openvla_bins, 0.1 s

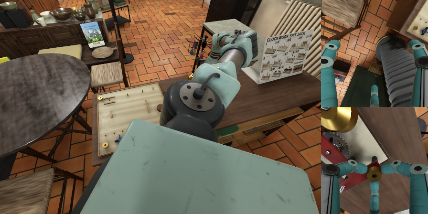R 312 -203 870, 0 60 80, 71 -57 42, 32, tips 0 -24 133, 21 11 132, -21 12 133. L -459 154 239, 0 60 80, 32 -76 57, 142, tips 0 82 147, 71 -41 147, -71 -41 147. Base. Head -71 53. Camera 659, 0 -60 -80

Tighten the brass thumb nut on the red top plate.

128 127 128 128 130 130 48 128 131 128 125 127 128 130 126 128 128 128 128 128 128 128 255 128 128 128 128 128 128 128 128 128 128 128 128 128 128
